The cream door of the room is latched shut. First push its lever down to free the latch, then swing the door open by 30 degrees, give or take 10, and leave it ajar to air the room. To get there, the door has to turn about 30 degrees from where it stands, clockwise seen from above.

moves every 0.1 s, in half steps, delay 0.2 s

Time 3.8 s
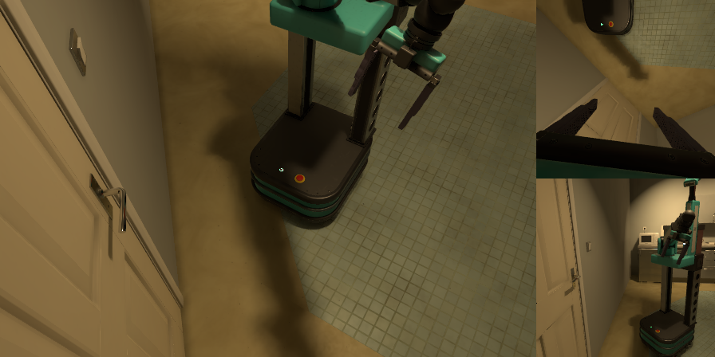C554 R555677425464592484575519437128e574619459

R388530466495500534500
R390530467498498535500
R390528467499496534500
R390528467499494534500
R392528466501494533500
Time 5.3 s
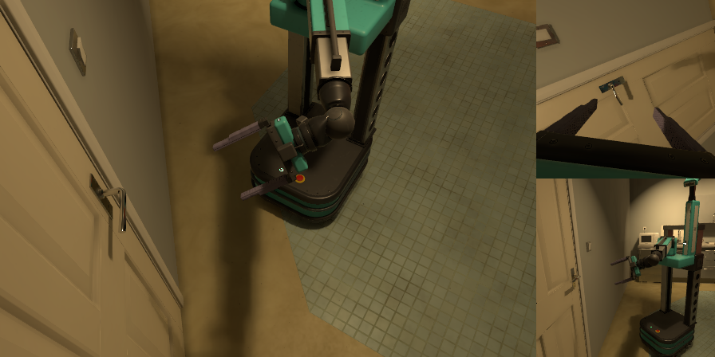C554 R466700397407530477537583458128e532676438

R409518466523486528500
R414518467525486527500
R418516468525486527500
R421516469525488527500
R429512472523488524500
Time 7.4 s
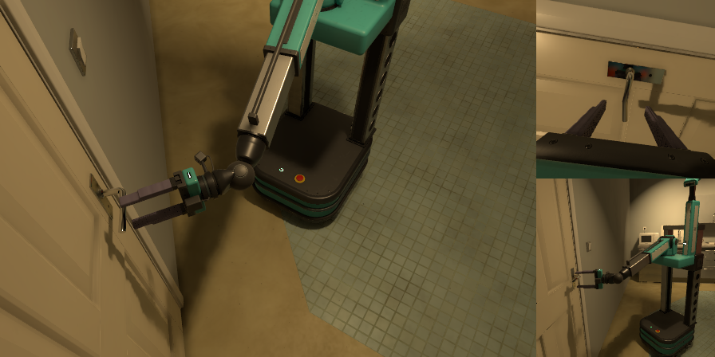C554 R409707376407500462500600500088e481701424

R485500495500498500475
hold
hold
R500500500500500500460
R500500500500500500460
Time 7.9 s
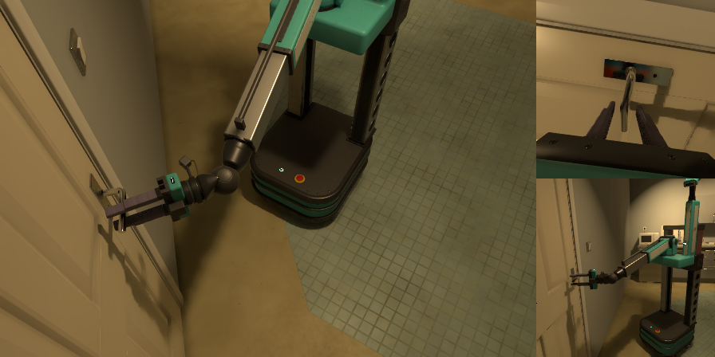C554 R404707374408500462500600500048e477701423

R500500500500500500460
hold
hold
R500500500500500500475
hold
hold
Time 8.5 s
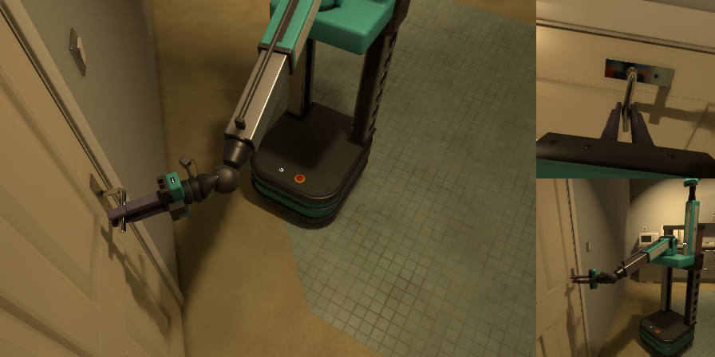C554 R404707374408500462500600501019e477701423

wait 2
R499514498507500502500
R500522500518500504500
R498530501527500505500
R499534503534502505500
R498534505536502506500
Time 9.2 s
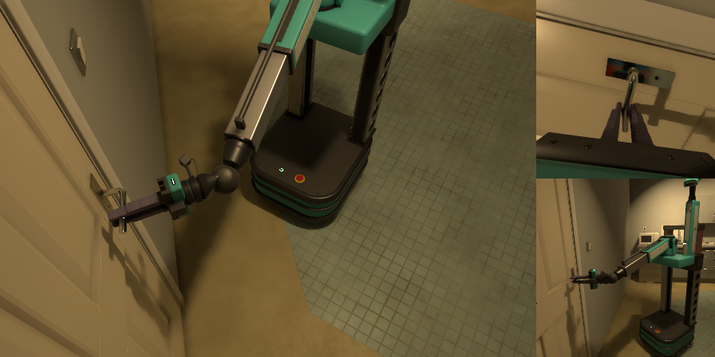C554 R404708374408501462497599512018e477702423

R496534508534500507500
R497534510534500507500
R496536514536500506500
R495534517536502506500
R495534517534502505500
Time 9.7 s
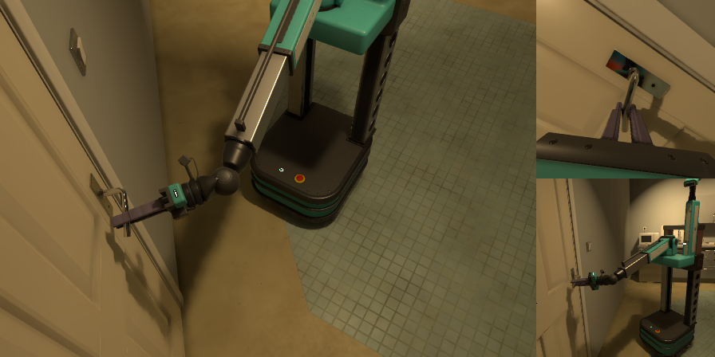C554 R403715375407508464489589545018e477704424

R495528517525500504500
R496524514518500502500
R502518512509502501500
R508514510
R519514510499504496500
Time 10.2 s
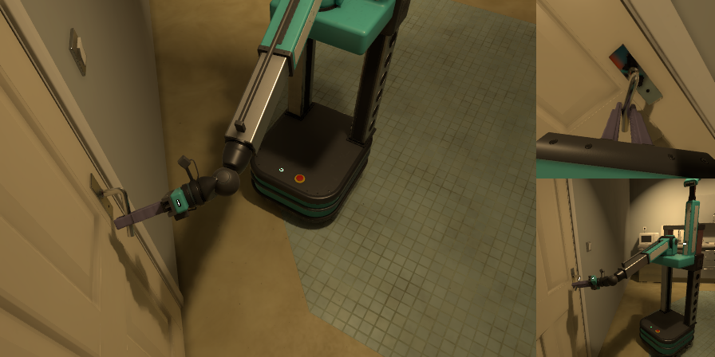C554 R403719378407511466485573567018e477705424

R530514513499506496500
R547514513496508495500
R562514512494510494500
R573508508485510493500
R578500500471510491500
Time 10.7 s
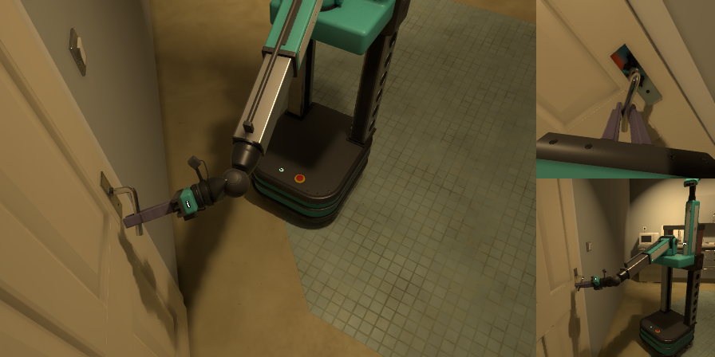C554 R411719379405512471488572568018e487704422

R583494494462510490500
R581490490461510491500
R581488488461510493500
R580488486462508494500
R580488486463508496500
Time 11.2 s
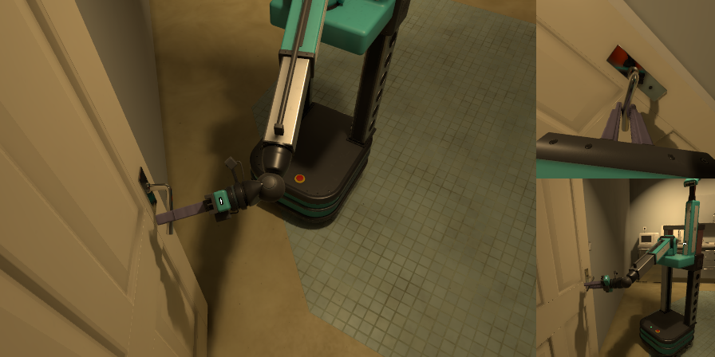C554 R433716378403510477498587548018e507702417

R579488484463508498500
R579488483466508499500
R581490482470508498500
R580494480474508499500
R579496478479506501500
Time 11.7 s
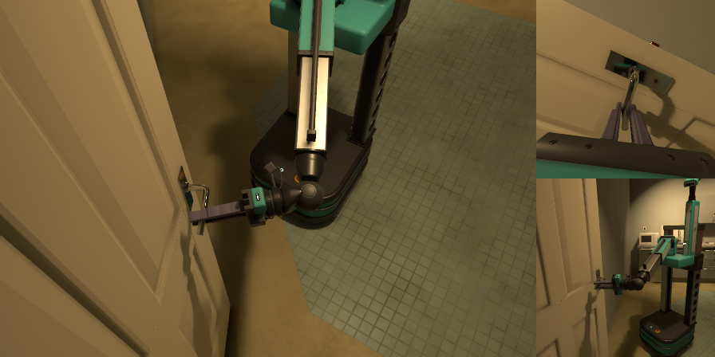C554 R454710375401505484501598521018e526701409

R577500477484506502500
R576504475487506500500
R570506475491506499500
R561506474493504498500
R546506479493504498500
